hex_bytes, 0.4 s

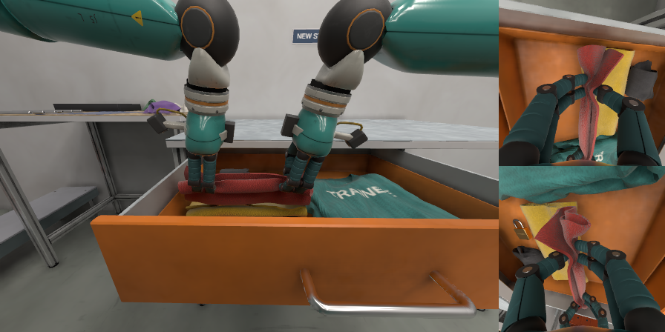R 77 147 289, -17 96 24, -2 24 -97, 4, tips 0 -23 144, 12 -3 144, -12 -2 145. L -83 146 289, -15 96 25, 1 -25 97, 2, tips 0 20 144, 12 0 145, -12 1 145. Base. Head 0 20. Camera 251, 0 34 94, 100 0 0

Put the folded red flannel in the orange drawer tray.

84085A945800800800FFF8008008008008008008008008007CD7B194180781F80BFFF800800800800800800800800800800800800800800
